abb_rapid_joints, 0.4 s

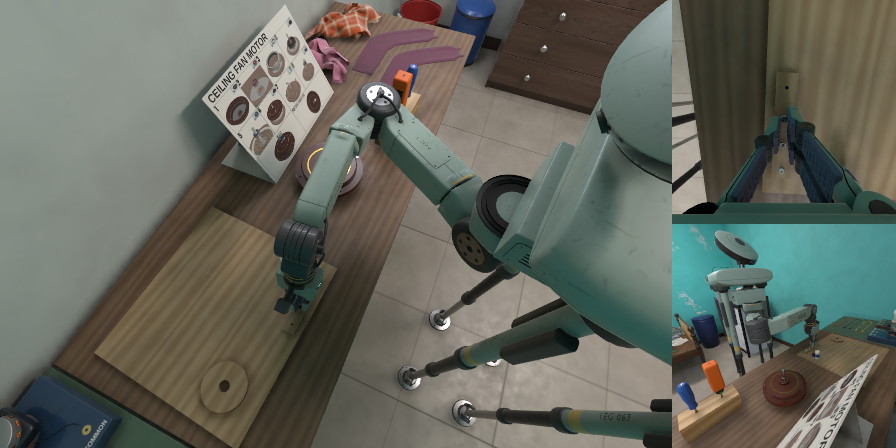R joints 25 95 -84 130 -83 81 5, 496 278 829, -3 18 -98, 98 17 0, 8. Torso joints 605. Base. Camera 310 399 1602, 27 -38 -88, -82 -57 -1
MoveAbsJ [25.4,95.2,-84.2,130.2,-83.1,80.7,5.2], vmax, fine, tool0;
g_MoveTo 8.1;
Set_torso [604.6];
Set_base [0.0,0.0,0.0];

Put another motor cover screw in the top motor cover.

MoveAbsJ [31.1,96.4,-74.8,126.2,-74.2,87.5,-5.1], vmax, fine, tool0;
g_MoveTo 0.3;
